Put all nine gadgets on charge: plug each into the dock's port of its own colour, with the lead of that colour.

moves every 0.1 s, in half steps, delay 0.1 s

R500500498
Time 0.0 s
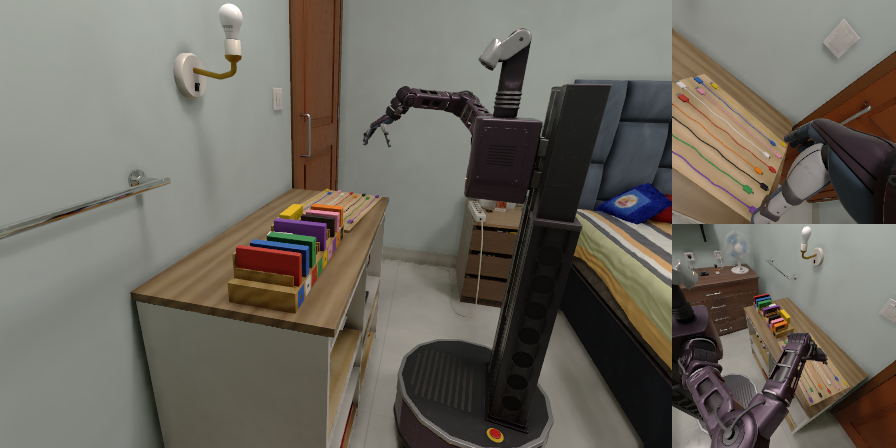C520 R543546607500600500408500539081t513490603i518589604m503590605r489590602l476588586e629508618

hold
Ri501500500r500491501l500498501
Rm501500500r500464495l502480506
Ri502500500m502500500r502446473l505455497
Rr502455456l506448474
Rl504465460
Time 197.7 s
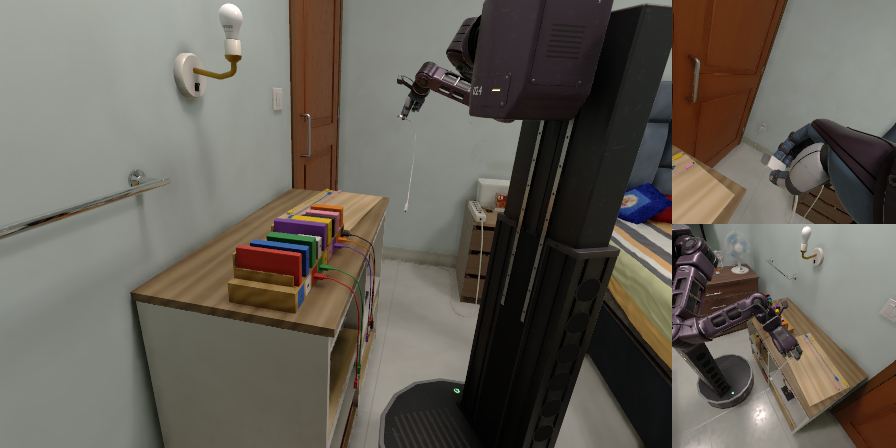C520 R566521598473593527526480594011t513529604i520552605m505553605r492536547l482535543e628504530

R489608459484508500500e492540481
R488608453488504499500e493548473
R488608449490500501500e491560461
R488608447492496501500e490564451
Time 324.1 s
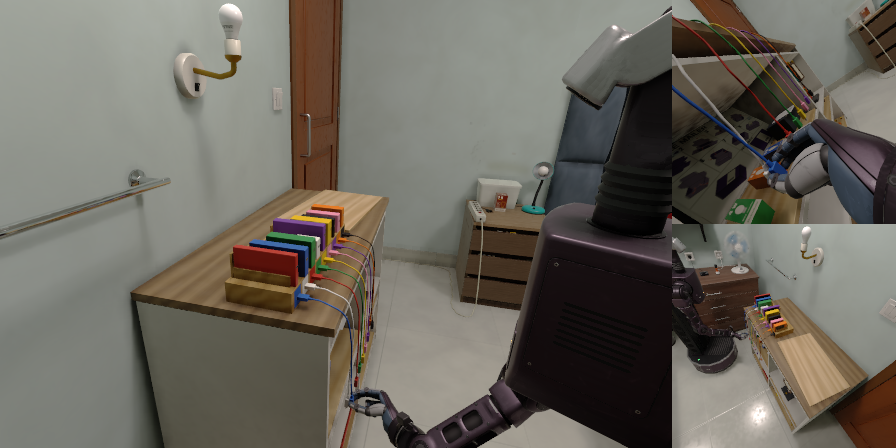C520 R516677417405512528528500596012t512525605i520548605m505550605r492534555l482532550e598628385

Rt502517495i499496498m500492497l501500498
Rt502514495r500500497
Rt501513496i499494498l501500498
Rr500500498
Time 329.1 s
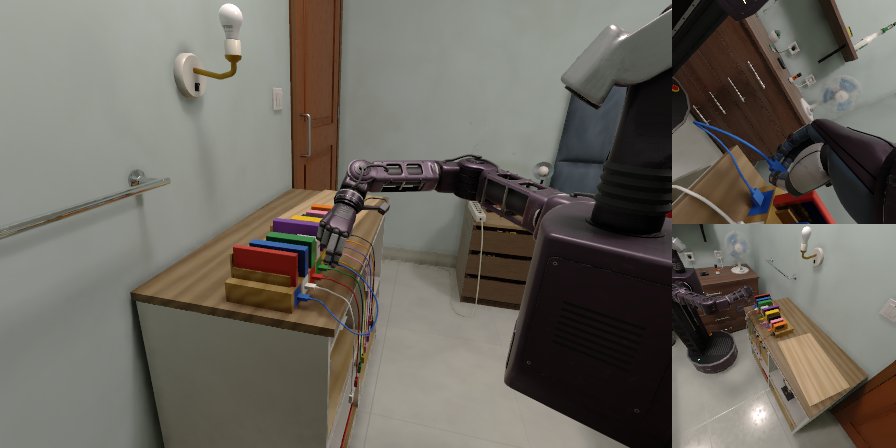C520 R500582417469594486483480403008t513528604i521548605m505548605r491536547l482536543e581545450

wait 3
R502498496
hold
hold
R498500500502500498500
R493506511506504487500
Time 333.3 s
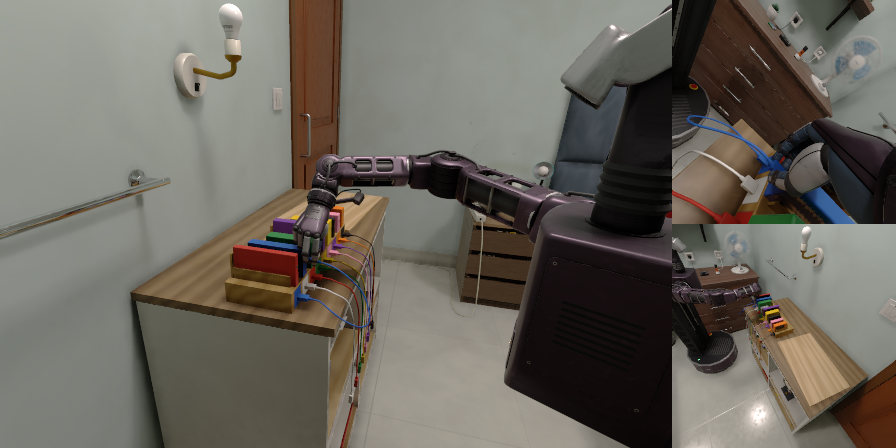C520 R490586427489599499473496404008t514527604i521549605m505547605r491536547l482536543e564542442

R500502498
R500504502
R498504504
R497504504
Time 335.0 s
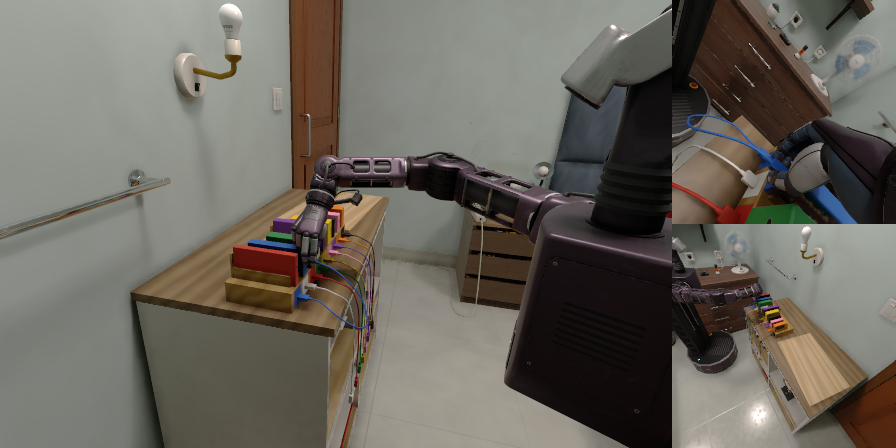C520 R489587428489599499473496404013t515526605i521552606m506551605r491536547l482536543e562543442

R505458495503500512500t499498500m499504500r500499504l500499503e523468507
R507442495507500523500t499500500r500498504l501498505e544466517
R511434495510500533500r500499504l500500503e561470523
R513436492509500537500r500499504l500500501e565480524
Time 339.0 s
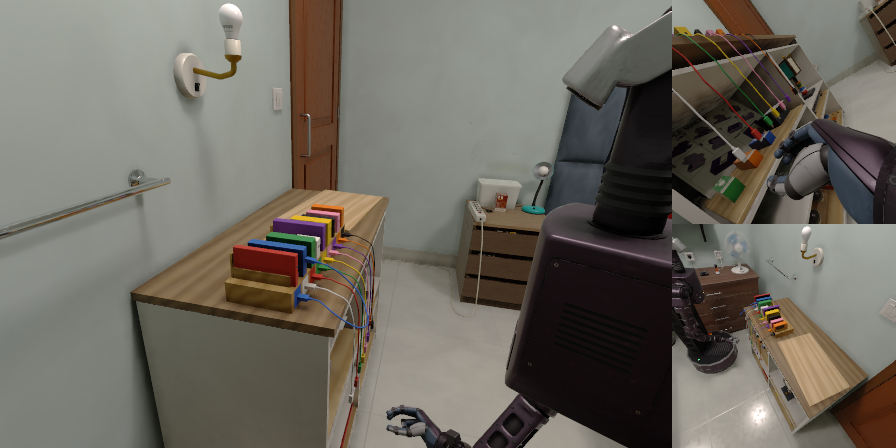C520 R538685410402515515516501599021t512522605i520556606m505557605r492533556l482533550e613627390

hold
hold
hold
hold
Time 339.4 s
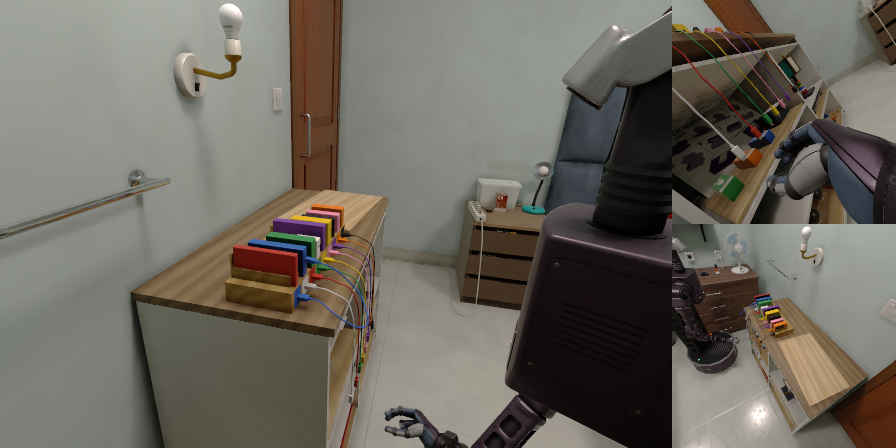C520 R537686410402515515516501599021t512522605i520556606m505557605r492533556l482533550e612627390

hold
R498500502
hold
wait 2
B504498501
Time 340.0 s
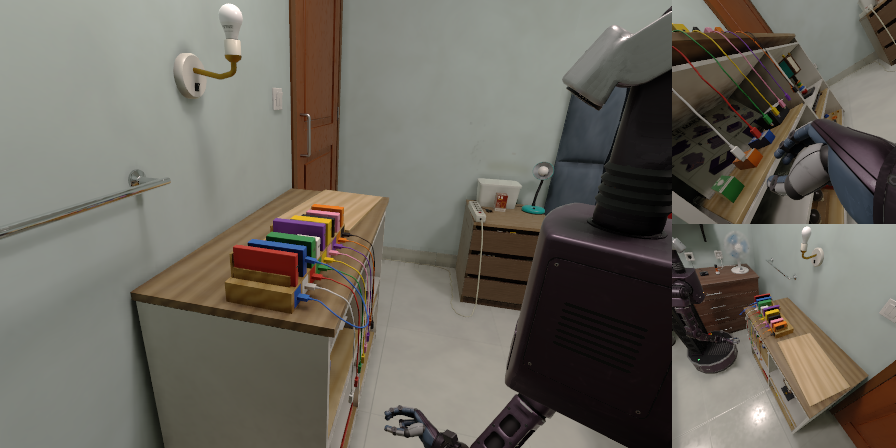C520 R537686410402515515516501599021t512522605i520556606m505557605r492533556l482533550e612627390

B514494505
B525489509
B527488510
B518492507
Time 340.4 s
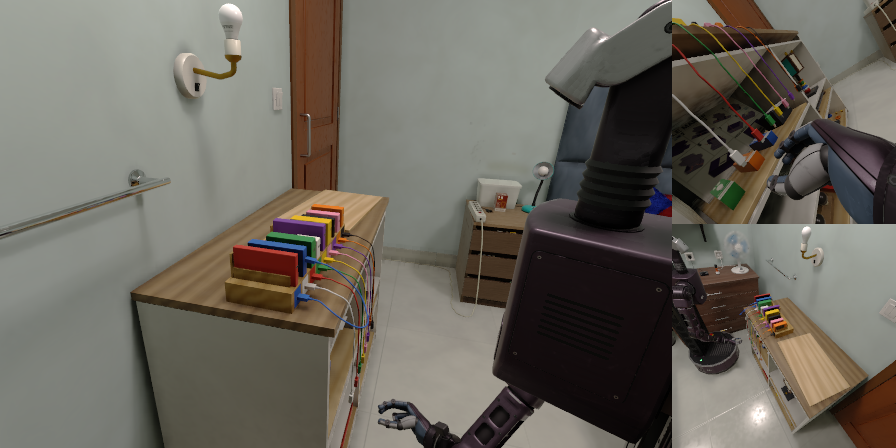C520 R533686416402515513514501599021t512522605i520556606m505557605r492533556l482533550e608627396

hold
hold
hold
hold
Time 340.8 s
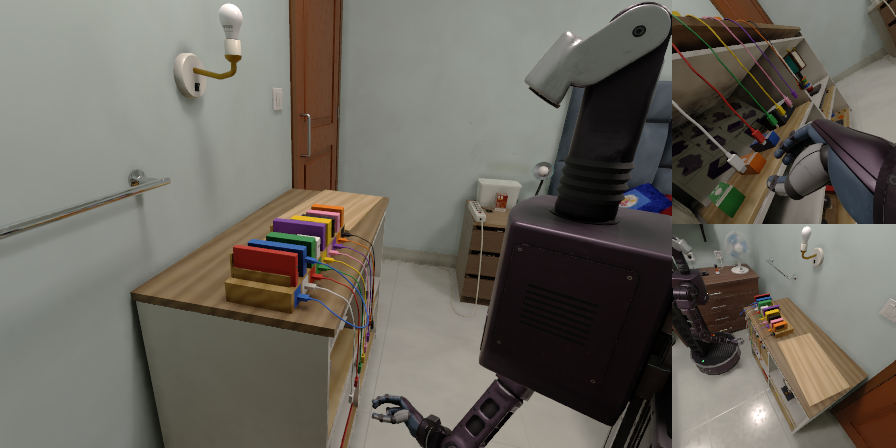C520 R531686419402515513513501599021t512522605i520556606m505557605r492533556l482533550e606627401

hold
hold
hold
R486488498500510500500t500497500i500503500m500503500
R473478495502522502500
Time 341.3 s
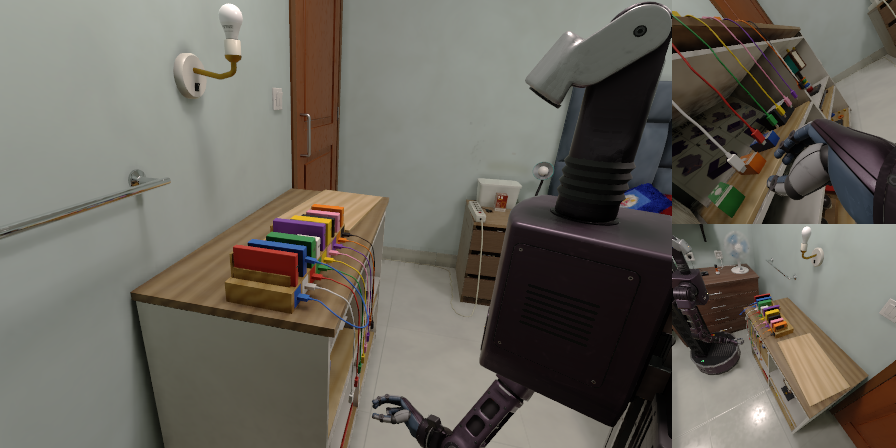C520 R531686419402515513513501599021t512522605i520556606m505557605r492533556l482533550e606627400

R467474494502526504500m500502500e481508456
R467472494502526504500
R469472494502526502500
R467476496502524502500
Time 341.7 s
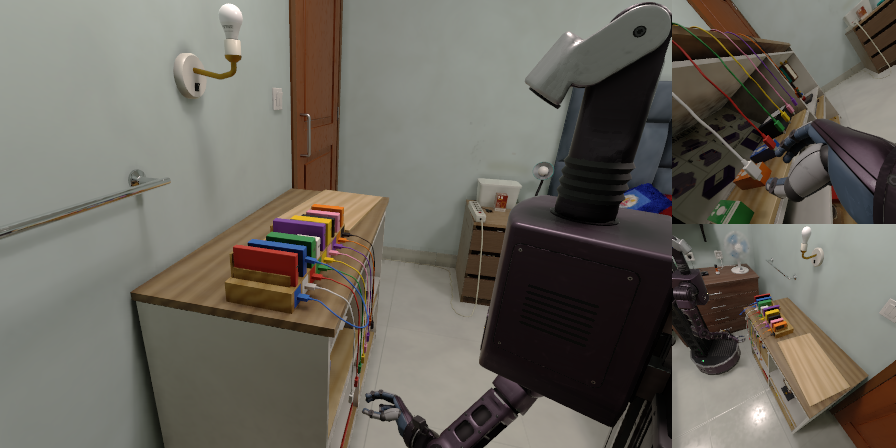C520 R524680418405513530530501595027t512519605i520559606m505559605r492533556l482533550e602629393

R468486502502514502500e464502470
R469496510
R479502509
R487502506
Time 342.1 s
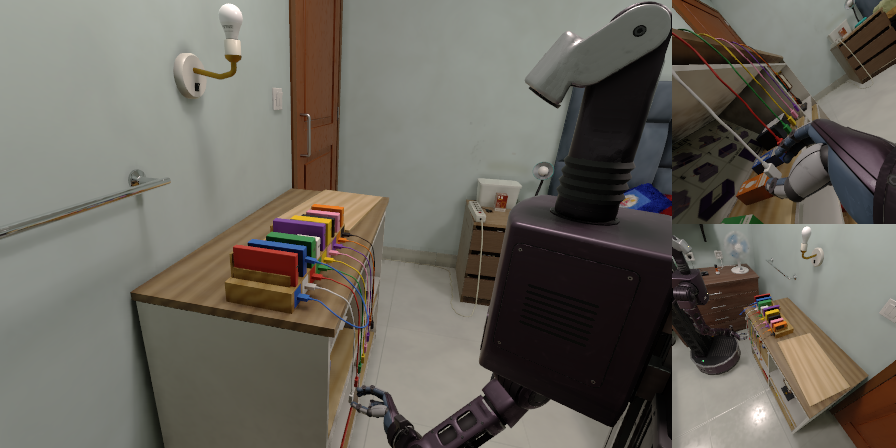C520 R518677419409512540540500591027t512519605i520559606m505559605r492533556l482533550e595629388

R492502503
hold
hold
hold
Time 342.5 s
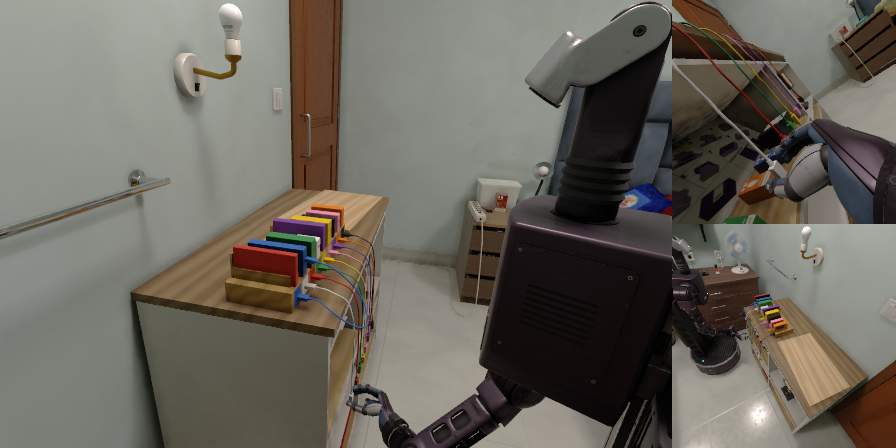C520 R516677420409512540540500592027t512519605i520559606m505559605r492533556l482533550e592629388

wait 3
R498500500t500507500i500494500m500495500
R496500500
Rt500507500i500493500m500495500
Rt500506500i500493500m500495500
Rt500506500i500493500m500495500
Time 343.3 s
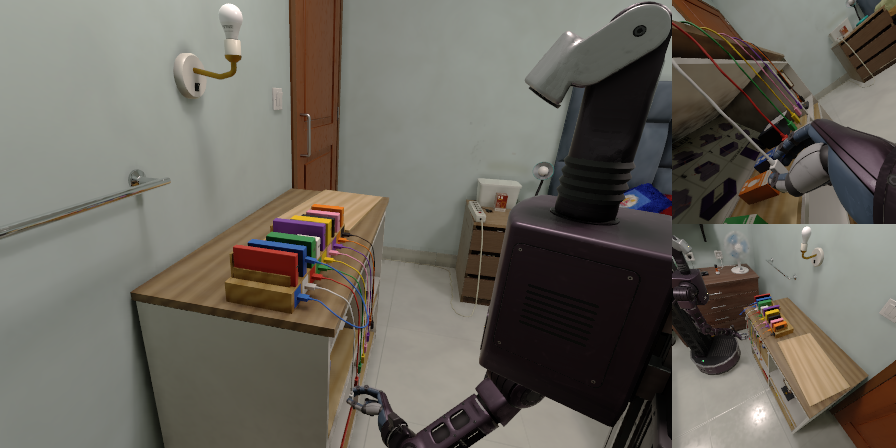C520 R516677420409512540540500592014t512526605i520552606m505554605r492533556l482533550e592629388

Rt500506500i500493500m500495500
Rt501501499i499498499
Rt501508497i499495498m500497498r500500499l500500499
Rt502514495i498494497m500496497r500500498l500500498
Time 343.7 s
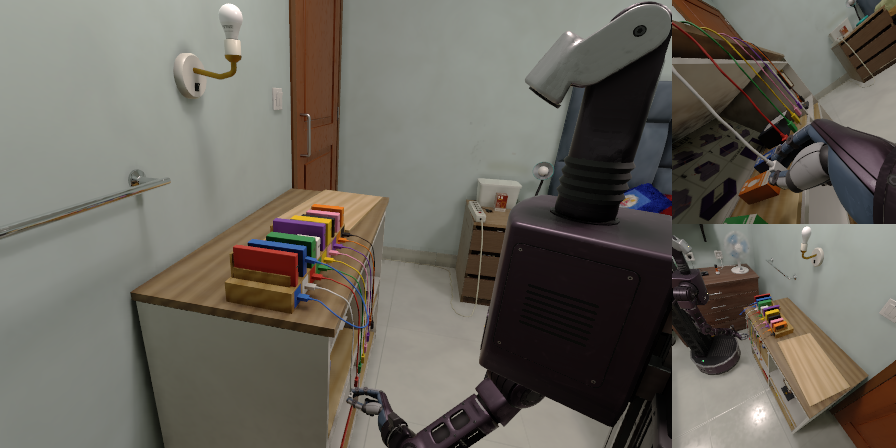C520 R516677420409512540540500592010t512527606i521549606m505550606r492533556l482533550e592629388

Rt502518494i498492497m500495497r500500497
Rl501500498
Rt502516495r500500498l501501498
R500498498t503517494i498490497m499493497r500500498
R508494497t503519493i498489496m499492497r500500498l500500498
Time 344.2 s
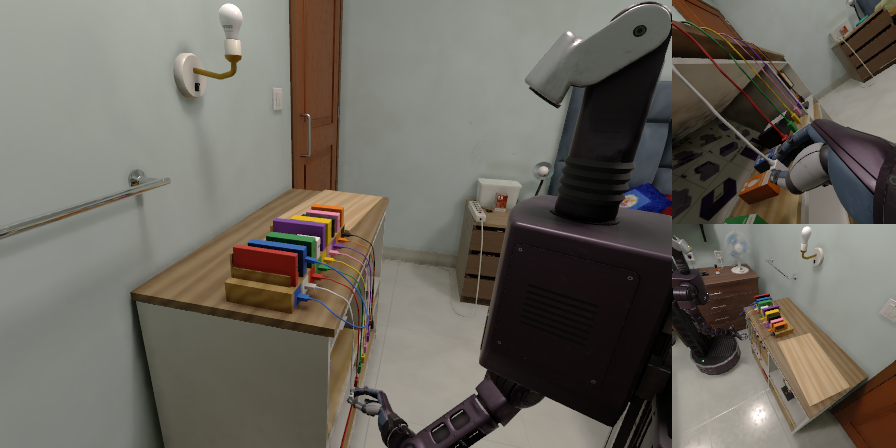C520 R516677420409512540540500592008t512529605i520549606m506551605r492533553l483533548e592629388

R520488496500496500500r500500498l500500498
R537476493504480500500r500500498
R551464490510462499500r500500498l500500498
R551456492514448500500
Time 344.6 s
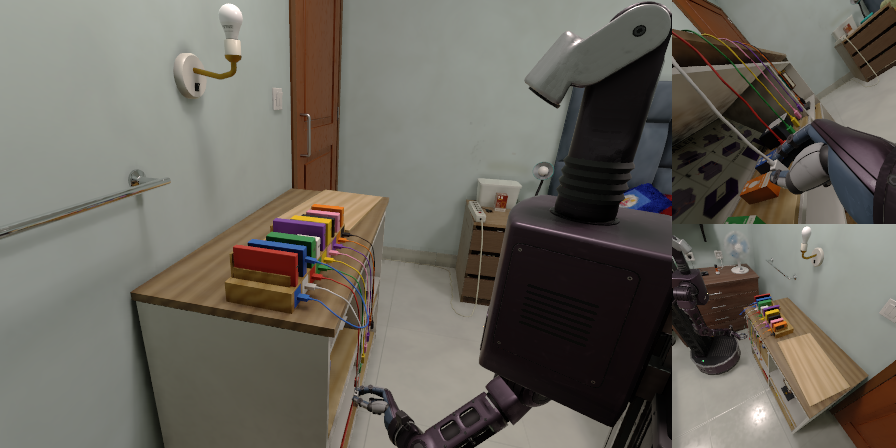C520 R520674419407512534535499594008t512529605i520548606m505550605r492533550l482533545e601629390

R544454495516438502500
R536456498519434504500r500501499l500501499
R530454500521432508500
R524452501524434511500e519446606
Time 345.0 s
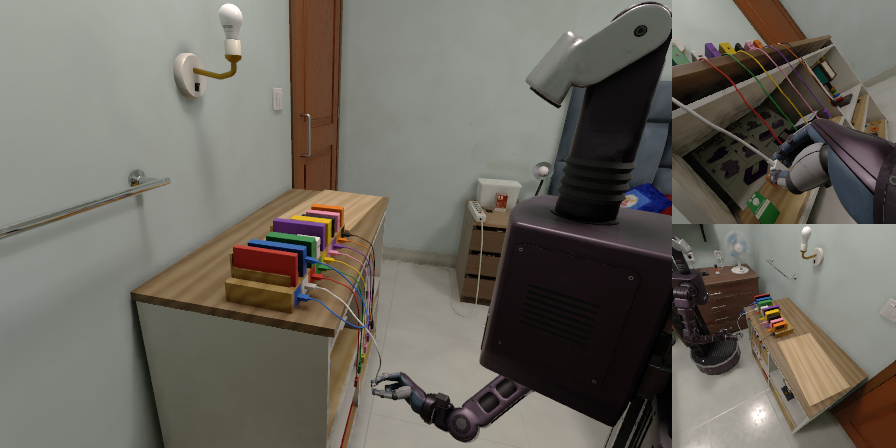C520 R530665417401509494493487599008t512529605i520548606m505550605r492533549l482533544e621621408

R521446504524434515500
R517442506526438519500m499492496r500501499l500501499
R515438504529440523500
R514432502533442524500
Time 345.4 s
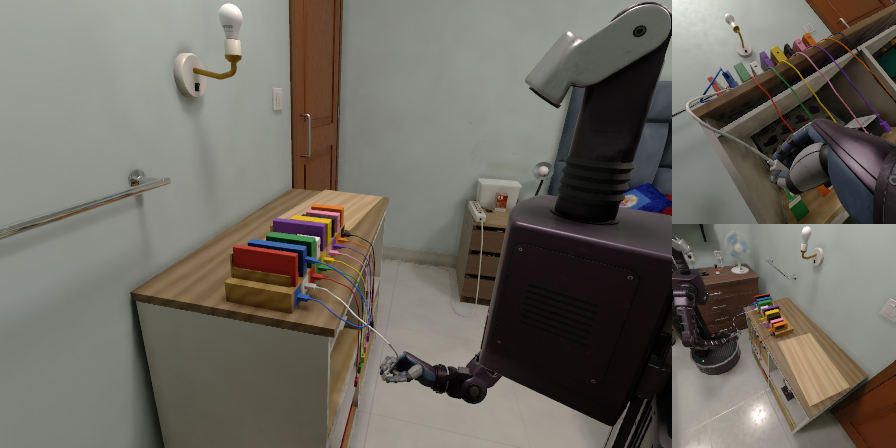C520 R535653416414505450451468581008t512529605i520548606m505550605r492534548l482534543e624610429

R512428503535444526500
R510422503538448530500r499501499
R508418503542452531500
R507412505546458531500
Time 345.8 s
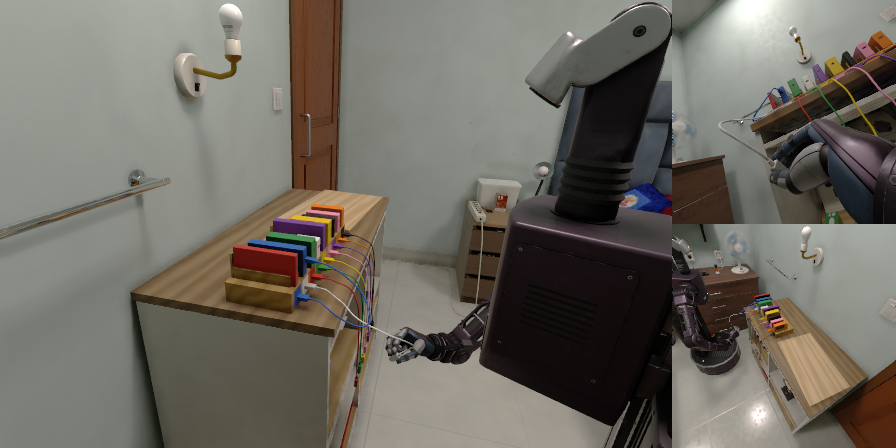C520 R539638415439508421434440545008t512529605i520548606m505550605r492535547l482535543e621599442

R503408506548462532500
R499406506550466530500
R495406509550470526500
R493406509551476524500
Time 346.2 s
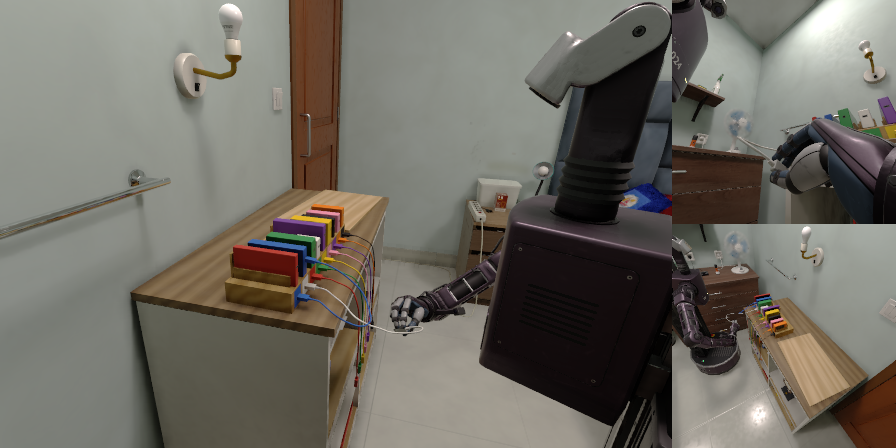C520 R541620416459527413443418500008t512529605i520548606m505550605r491536547l482535542e620586451

R491406509551480522500
R493406507551484518500
R491408507548486516500
R485416510548488512500
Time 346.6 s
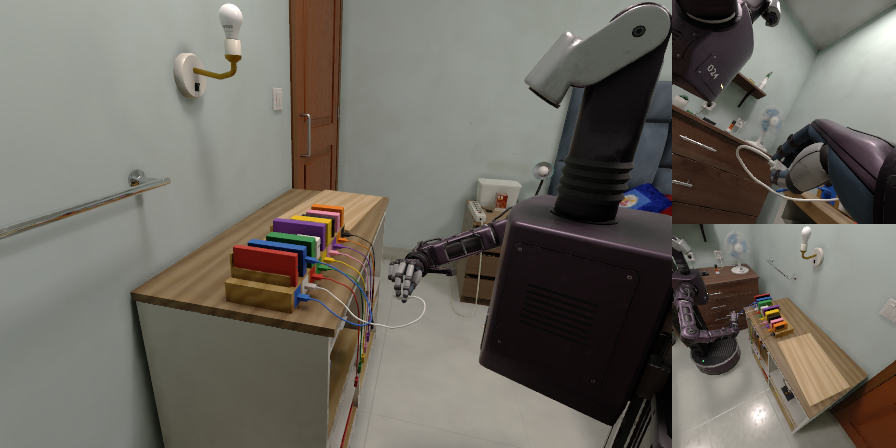C520 R540600419466554423460418460008t512529605i520548606m505550605r491536547l482535542e622572456

R477428513548490510500
R465444514545492509500
R454458518543492507500
R440478521541492503500e436476520
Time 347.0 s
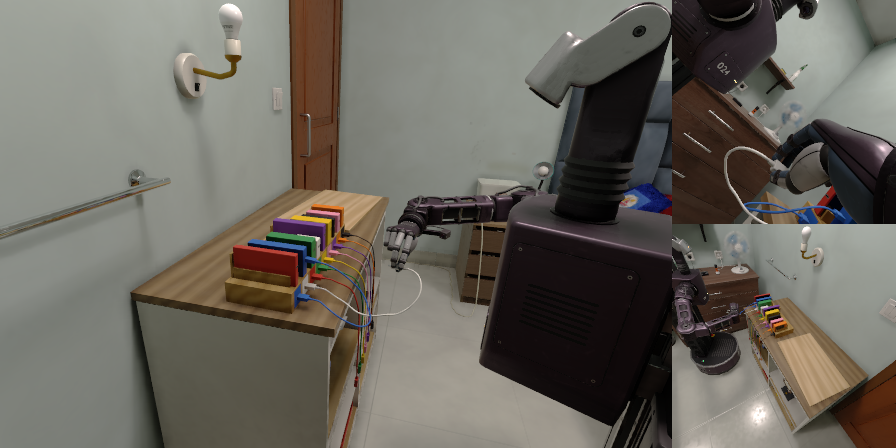C520 R535586422466576444470435430008t512529605i520548606m505550605r491536547l482535542e619563459

R430494525540494501500e426480517
R423502528540494501500e417480514
R421508528540494501500e412484509
R423510528538496499500e418484504
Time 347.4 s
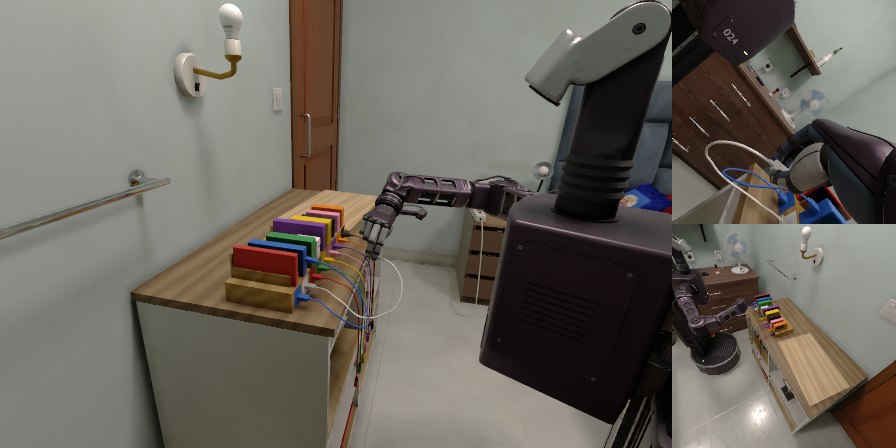C520 R521584429468589467476459412008t512529605i520548606m505550605r491536547l482535542e603559463

R432508522532496498500
R452506516522498499500
R471502510514498500500
R486500504508500499500
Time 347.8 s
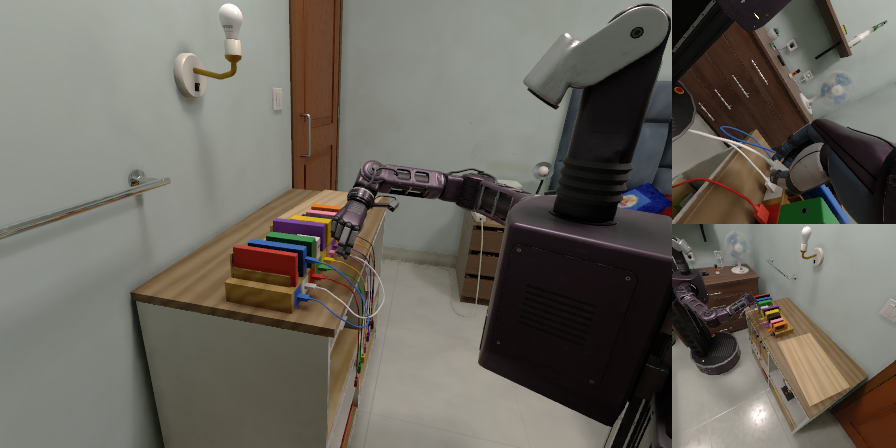C520 R506586435469594487478480404008t512529605i520548606m505550605r491536547l482535542e588556463

hold
hold
R502500498
hold
hold
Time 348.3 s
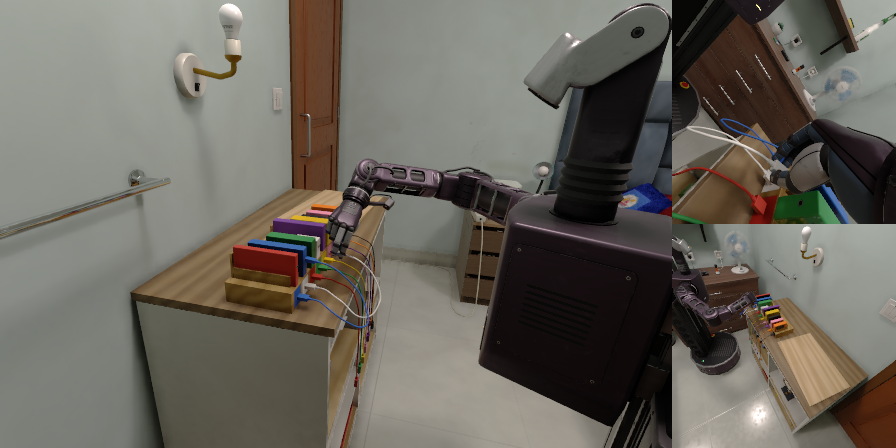C520 R505586436470595491478483404008t512529605i520548606m505550605r491536547l482535542e585555463

Rm500493497
hold
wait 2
R502498496
hold
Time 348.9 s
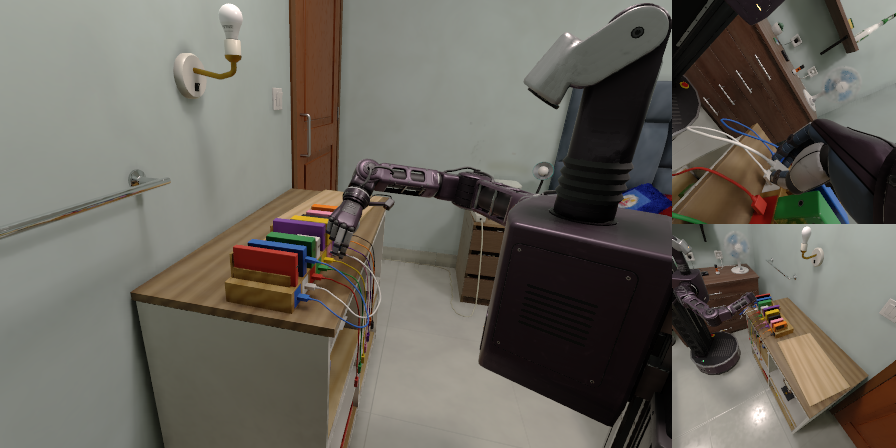C520 R505586436470595490478483404008t512529605i520548606m505550605r491536547l482535542e586555463

hold
hold
R496504521505508491500
R491510545508516481500
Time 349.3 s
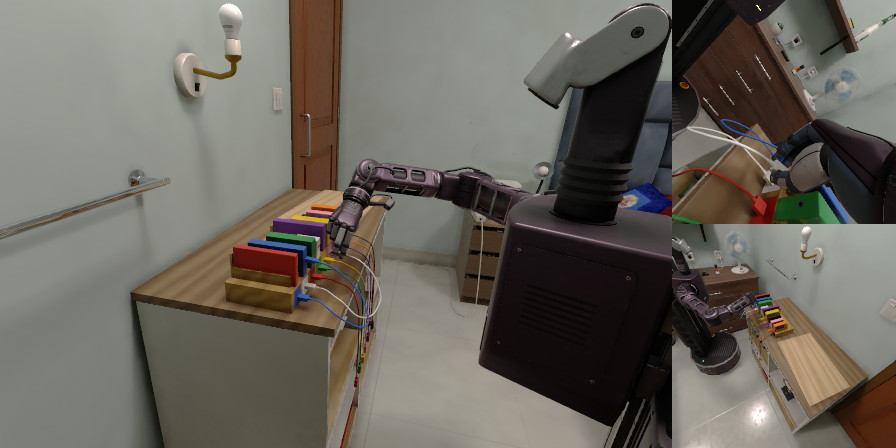C520 R505586436470595491478484404008t512529605i520548606m505550605r491536547l482535542e586555463

R488512552509518477500e473476497
R486512548510518479500
R476508535506512485500
R470506522503506492500
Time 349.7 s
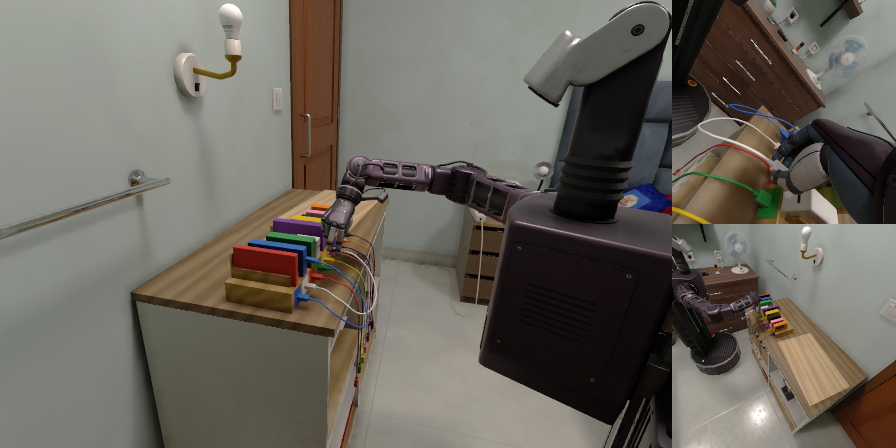C520 R503589447485599500464494407008t512529605i520548606m505550605r491536547l482535542e581551462

R477502509504502498500
R486498504
hold
R498498498
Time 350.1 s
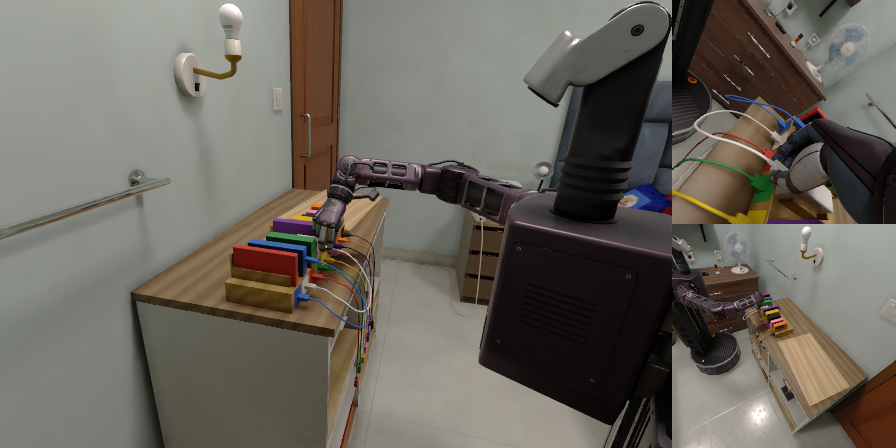C520 R498589450487599501462496408008t512529605i520548606m505550605r491536547l482535542e575551460

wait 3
R498500498
R494500499
R494500497
R494498499
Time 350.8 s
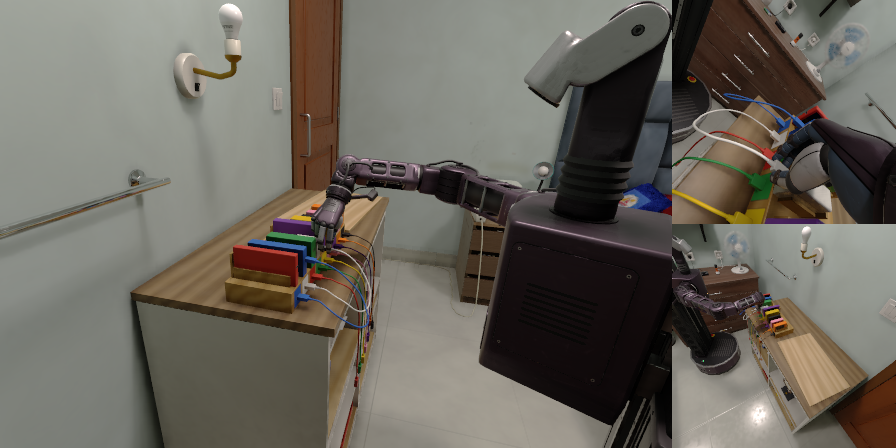C520 R497590450487599501462496408008t512529605i520548606m505550605r491536547l482535542e574551460

R496498498
hold
R496496497
R496494497
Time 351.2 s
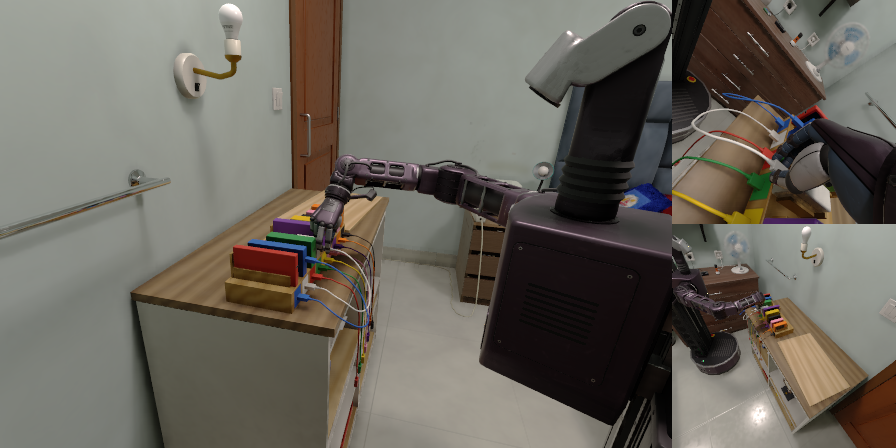C520 R497589450487599501462496408008t512529605i520548606m505550605r491536547l482535542e573551460

R496496498
R496498502
R498500502
R498502502
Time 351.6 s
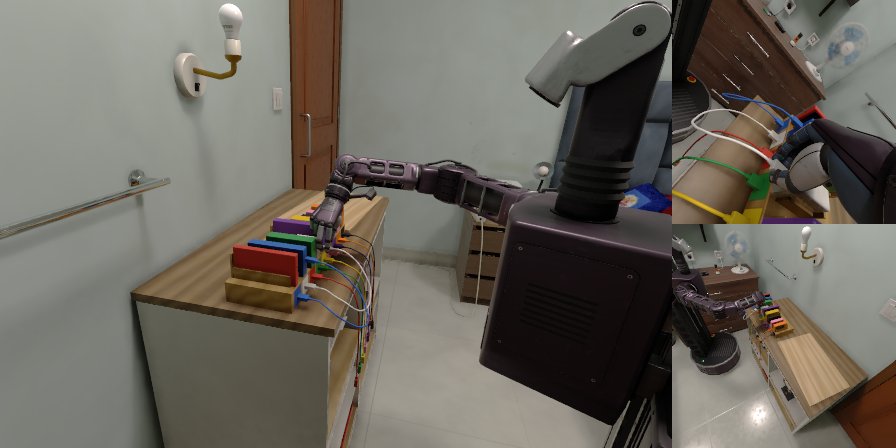C520 R497589450487599501462497407008t513529605i520548606m505550605r491536547l482535542e573551460

R496504500
R496504497
R497502494
R497502492t501520492i497488495m500494498
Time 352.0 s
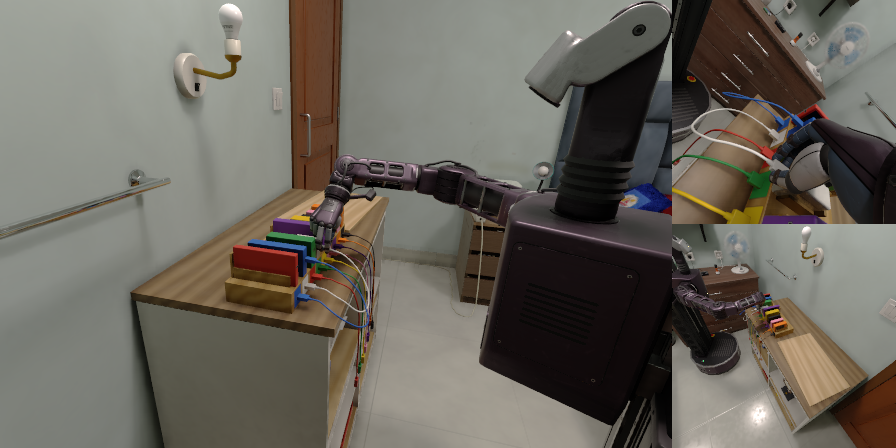C520 R497590451487599501462496408008t513529605i520548606m505550605r491536547l482535542e573551460

R497498492
Re498452496
R497496494
R497496494
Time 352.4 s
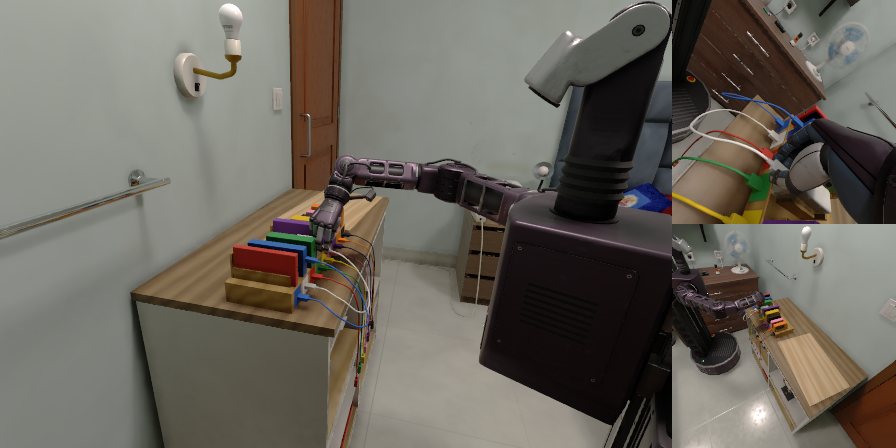C520 R497590450487599501462496407008t513528605i519549606m505549604r491536547l482535542e573547460

hold
Rm500496498
hold
hold
hold
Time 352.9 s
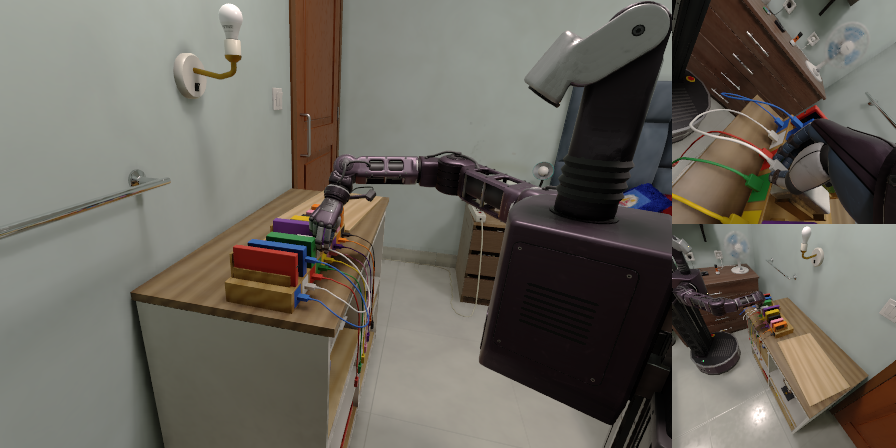C520 R496589450487599502462497408008t513528605i519549606m505549604r491536547l482535542e573545459

R500498500t499520492m500496499
R500496502
R498494504
R495496505
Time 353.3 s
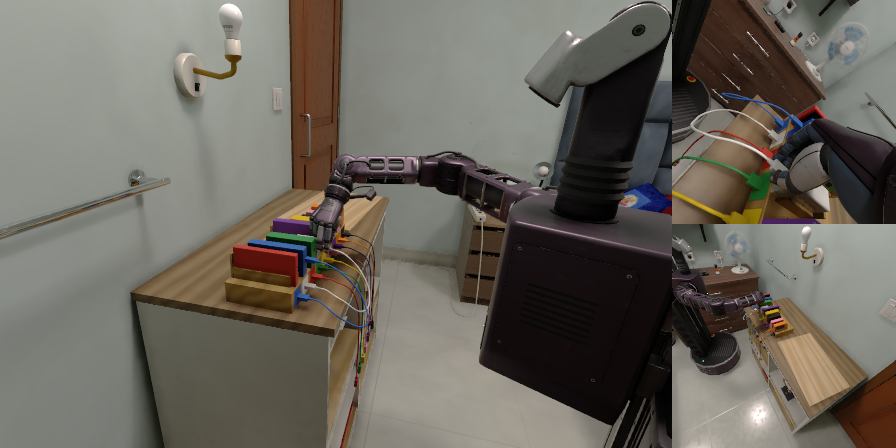C520 R497589450487599502462497408008t512529605i519549606m506550605r491536547l482535542e573545459

R493498505
R490498503m499494497
R490498503
R490500503
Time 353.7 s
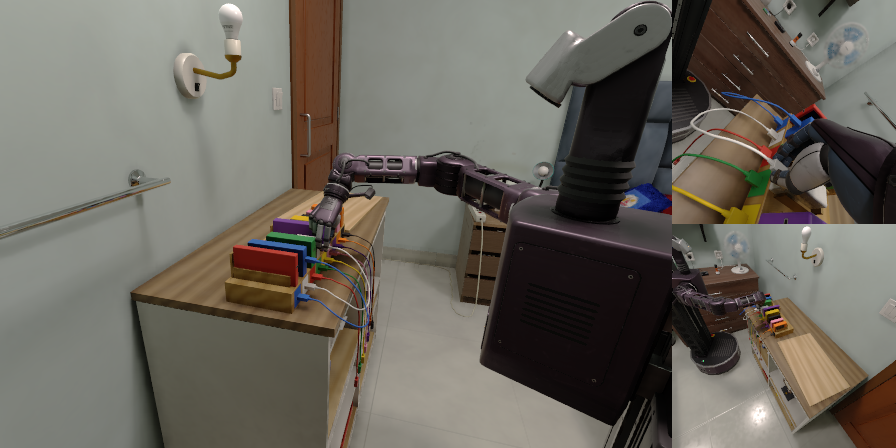C520 R496589451488599501462497407008t512529604i519549606m506551606r491536547l482535542e571545459

hold
hold
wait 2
R498498498t500509497i499494498m499496498
R502496498t501500500i500499500m500499500
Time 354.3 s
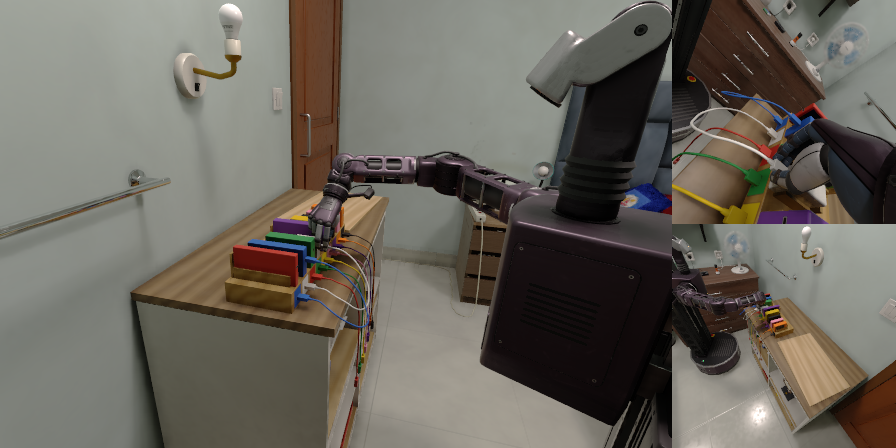C520 R496589451487599501462497407008t512529604i519549606m506551605r491536547l482535542e571545459

R502488498t500498500i500502500m500502500
R504476498500500502500t500496500i500504500m500504500
R506454497503500512500t500494499i500508499m500507499r500500501l500500501
R509436495507500523500m500505500r500498505l501497503
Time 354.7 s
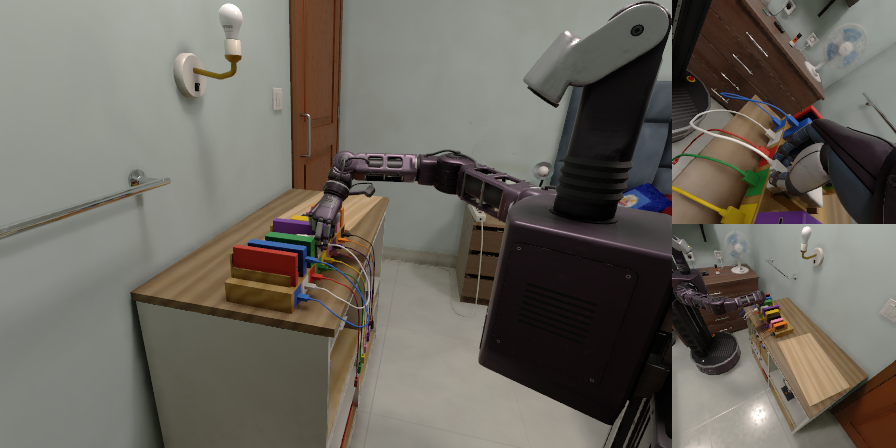C520 R496586451487599502462496407013t512527605i520551606m506553606r491536547l482535542e572544459

R511424495510500535500t501497500i500504500m500502500r500499504l500499504
R513428494509500537500i500501500m500499500r500498504l501499505
R519454490505496526500i500499500r500500504l500500504
R524482483499490512500r500500504l501499503
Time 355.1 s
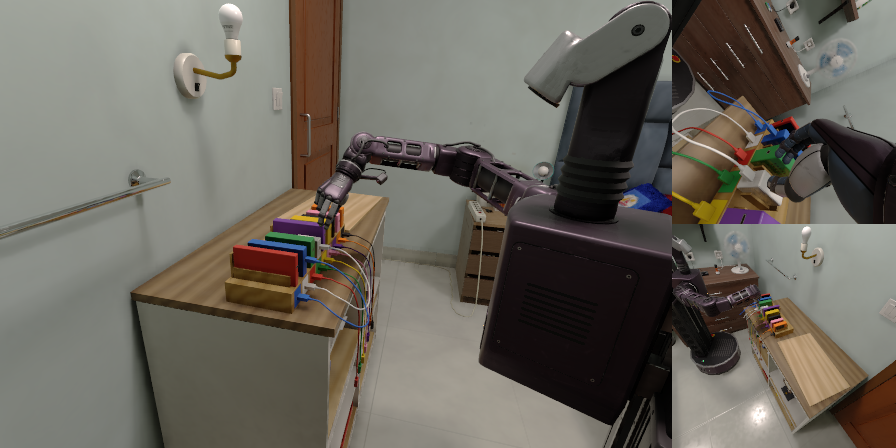C520 R498572451465593507463494407023t512522604i520557606m506557605r491534551l482534546e584540461

R541498469495482509500
R561500458491476511500l500500501
R581500450490470513500r500500501l500500501
R586502443490464515500
